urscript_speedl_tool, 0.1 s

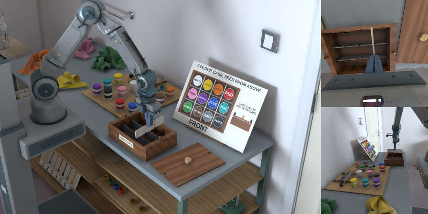R -46 1201 1806, 5 100 4, 67 0 -74, 2. Base. Camera 2108, 0 53 85, 100 0 0

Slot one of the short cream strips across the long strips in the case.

speedl(in_tool([0.002, 0.008, 0.062, 0.00, 0.00, 0.00]), a=5)
rq_move(255)
set_base([0.000, 0.000, 0.00])
